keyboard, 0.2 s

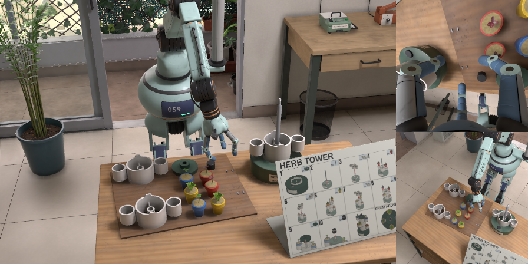R 70 1003 1506, 27 96 -8, -81 27 51, 74, tips 0 -45 147, 39 22 147, -39 23 146. Base. Camera 1142, -1 52 85, 100 2 0

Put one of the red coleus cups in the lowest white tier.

> a32 f10 s15 q5 j5 x1
